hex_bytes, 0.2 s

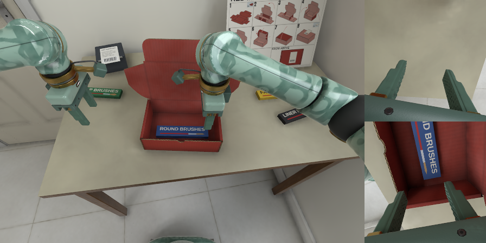R 72 419 313, 0 100 1, -1 -1 100, 58. L -267 398 312, 2 100 0, -2 0 -100, 57. Base. Head 0 55. Camera 543, 0 82 57, 100 0 0

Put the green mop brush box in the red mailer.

5717A17967FE80579D7915FF63D7FD80580581A6D2800800800800800
